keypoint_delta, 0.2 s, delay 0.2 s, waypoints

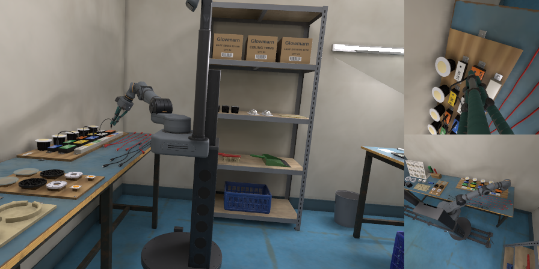R -618 273 1990, -51 86 3, 49 26 84, 10. Base. Camera 1124, 1 16 99, 100 -6 0

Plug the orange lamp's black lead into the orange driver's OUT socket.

R501507497504502507495497492 B500499500
